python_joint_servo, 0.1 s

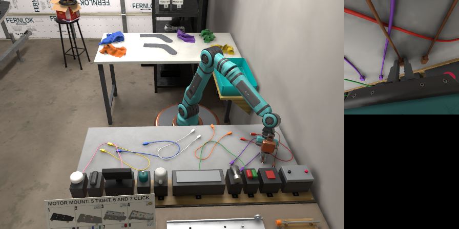R joints -40 15 96 -33 51 67, 738 441 17, 53 -11 -84, 19 98 0, 13. Camera 1807 1 1209, -76 -6 -65, -9 100 1
arm.servo_j([-0.694, 0.257, 1.683, -0.573, 0.897, 1.177])
arm.gripper.move(0.013)

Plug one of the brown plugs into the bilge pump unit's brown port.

arm.servo_j([-0.694, 0.246, 1.658, -0.557, 0.925, 1.148])
arm.gripper.move(0.000)
